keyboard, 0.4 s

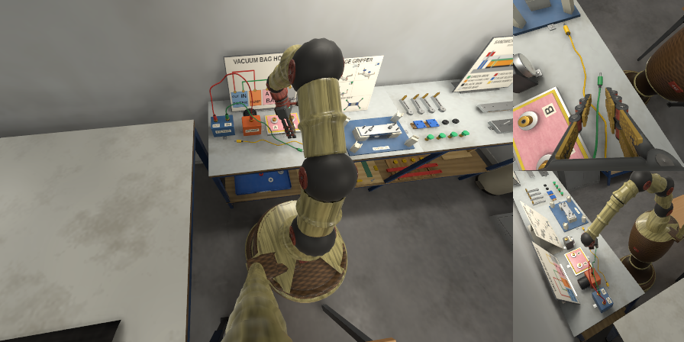R 196 754 580, 40 87 -30, -35 -15 -92, 30. Camera 865, 0 91 42, 100 0 0

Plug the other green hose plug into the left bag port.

> d5 f6 s3 k1 q1 l1
